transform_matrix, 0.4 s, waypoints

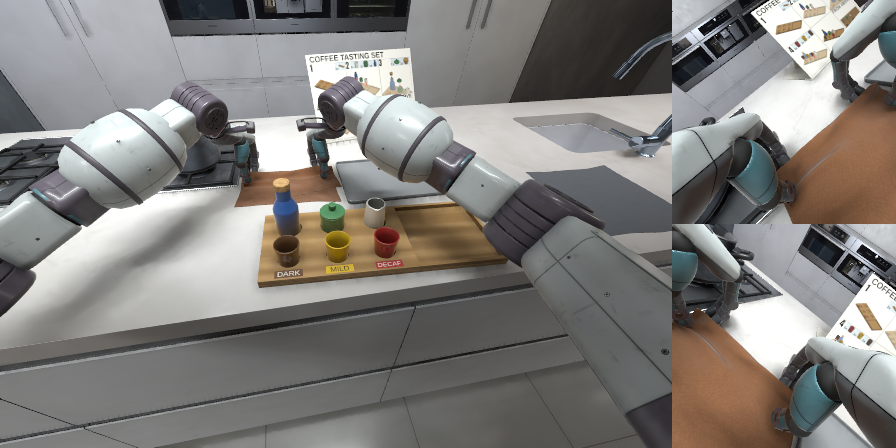R 946 46 948, -1 0 -100, 93 36 -1, 35, tips 22 31 153, 30 86 155, 6 85 154. L 916 256 950, 0 0 -100, -100 4 0, 26, tips 22 -35 153, 30 -82 155, 6 -81 155. Base. Head 0 42. Camera 231 0 1361, 74 0 -67, 0 -100 0
right matrix: -0.364 0.931 -0.009 0.946 0.931 0.364 -0.004 0.046 -0.001 -0.009 -1.000 0.948; gripper: 0.035; thumb: 0.022 0.031 0.153; index: 0.030 0.086 0.155; middle: 0.006 0.085 0.154
left matrix: -0.041 -0.999 0.001 0.916 -0.999 0.041 -0.002 0.256 0.002 -0.001 -1.000 0.950; gripper: 0.026; thumb: 0.022 -0.035 0.153; index: 0.030 -0.082 0.155; middle: 0.006 -0.081 0.155
base: 0.000 0.000 0.000
head: -0.002 0.732

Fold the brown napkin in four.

right matrix: -0.365 0.931 -0.007 0.949 0.931 0.365 -0.004 0.047 -0.002 -0.008 -1.000 0.948; gripper: 0.026; thumb: 0.021 0.036 0.153; index: 0.030 0.079 0.154; middle: 0.006 0.081 0.154
left matrix: -0.041 -0.999 0.001 0.916 -0.999 0.041 -0.003 0.256 0.003 -0.001 -1.000 0.950
